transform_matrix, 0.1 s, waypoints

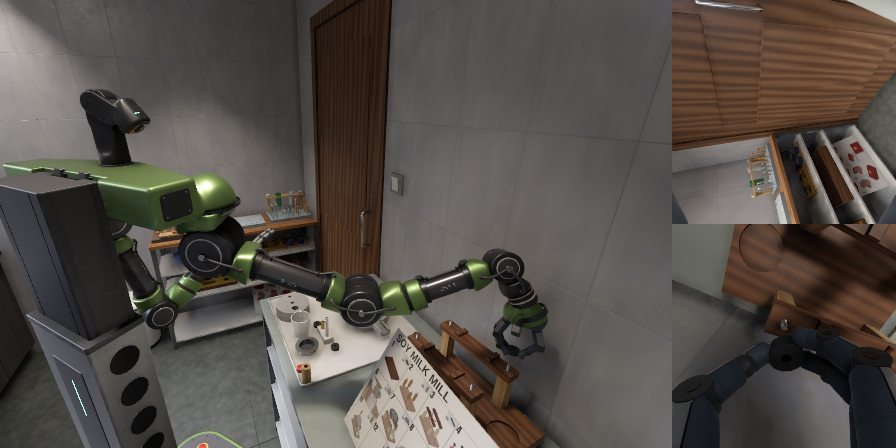R 378 -895 221, 6 3 -100, 17 99 4, 18, tips 0 -18 145, 12 15 145, -12 19 146. L 598 58 191, 90 -28 -33, -30 14 -94, 126, tips 0 103 127, 12 -102 129, -12 -102 129. Base. Camera -381 -787 805, 83 43 -36, 46 -89 -1
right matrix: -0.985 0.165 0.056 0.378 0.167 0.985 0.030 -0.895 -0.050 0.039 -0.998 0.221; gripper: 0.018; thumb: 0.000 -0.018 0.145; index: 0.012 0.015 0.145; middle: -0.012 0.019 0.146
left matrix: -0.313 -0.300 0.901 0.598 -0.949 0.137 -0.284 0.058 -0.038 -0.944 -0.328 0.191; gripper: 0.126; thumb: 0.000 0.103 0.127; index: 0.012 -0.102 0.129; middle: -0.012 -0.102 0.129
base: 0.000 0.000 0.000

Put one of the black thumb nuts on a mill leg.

right matrix: -0.994 0.016 0.105 0.377 0.020 0.999 0.040 -0.896 -0.104 0.042 -0.994 0.221; gripper: 0.002; thumb: 0.000 0.000 0.138; index: 0.012 0.006 0.142; middle: -0.012 0.001 0.139
left matrix: -0.313 -0.300 0.901 0.598 -0.949 0.136 -0.284 0.057 -0.037 -0.944 -0.328 0.191
base: 0.000 0.001 0.000
